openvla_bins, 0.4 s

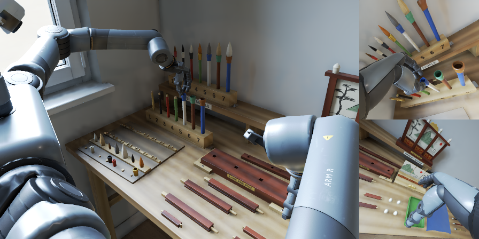R 260 164 597, 5 87 49, 87 -28 41, 96, tips 17 -13 122, 29 106 123, 6 107 125, -18 107 121. L 16 -120 1212, 9 86 51, -54 47 -70, 19, tips 17 -29 123, 25 -64 125, 6 -64 125, -13 -40 66. Base. Camera 711, -5 -87 -49

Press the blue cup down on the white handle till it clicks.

128 128 128 128 128 128 255 128 128 128 128 128 128 128 128 128 128 128 128 128 126 127 128 128 128 17 128 127 128 128 132 128 128 132 128 128 128 128 128 128 128
